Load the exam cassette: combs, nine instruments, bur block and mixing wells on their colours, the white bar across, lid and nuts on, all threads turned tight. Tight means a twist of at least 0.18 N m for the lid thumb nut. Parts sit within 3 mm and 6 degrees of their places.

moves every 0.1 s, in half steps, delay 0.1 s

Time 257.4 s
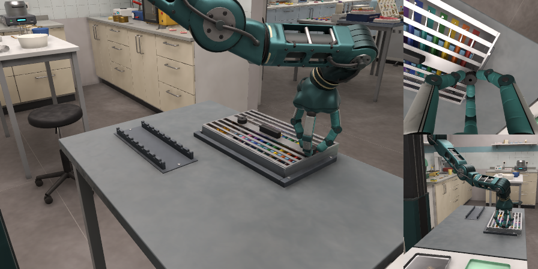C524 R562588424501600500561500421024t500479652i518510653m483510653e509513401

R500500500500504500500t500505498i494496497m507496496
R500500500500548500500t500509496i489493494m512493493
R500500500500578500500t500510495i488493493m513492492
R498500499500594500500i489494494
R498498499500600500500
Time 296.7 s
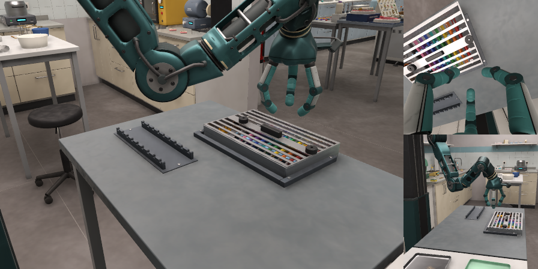C524 R545561419500600500470500405050t500467652i529517652m471517652e483537396

hold
hold
hold
hold
hold
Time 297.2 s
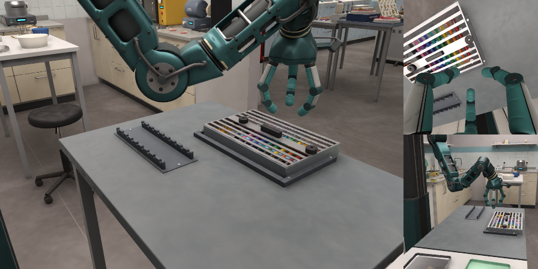C524 R545561419500600500470500405050t500467652i529517652m471517652e483537396

done
